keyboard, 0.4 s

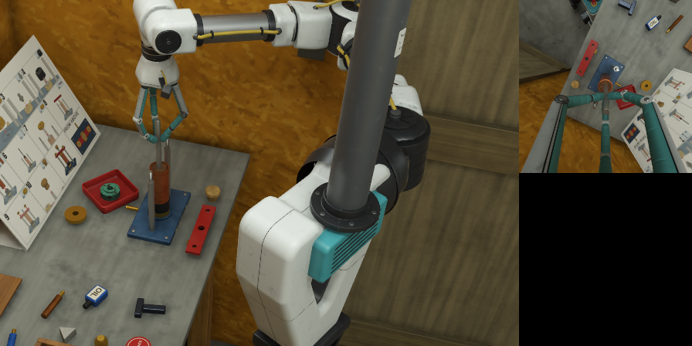R -134 1024 1264, 0 100 0, -98 0 21, 6, tips 0 -8 199, 8 6 199, -8 5 199. Base. Camera 2078, 5 66 75, 100 -8 0

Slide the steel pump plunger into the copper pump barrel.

> d1 f44 z4 middle 1 0 -1
